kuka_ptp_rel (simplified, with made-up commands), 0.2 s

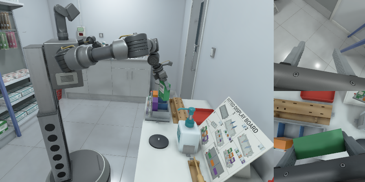R joints 108 39 -107 97 -72 -11 -26, 642 -310 254, 44 -5 -90, -12 -99 0, 89. L joints 115 96 -100 122 -64 -13 -67, 471 549 289, 69 1 -72, 0 -100 -1, 65. Torso joints 789. Base. Camera 111 -1130 607, 34 86 -38, 93 -37 1

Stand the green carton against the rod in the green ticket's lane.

R: PTP_REL {A1 -0.12, A2 0.22, A3 -0.01, A4 -0.12, A5 0.22, A6 0.01, A7 -0.32}
R: GRIP(86.8)
L: PTP_REL {A1 0.09, A2 -0.16, A3 0.19, A4 0.30, A5 -0.38, A6 -0.13, A7 0.42}
SET_base({forward -0.1, left 0.0, turn_left 6.03})
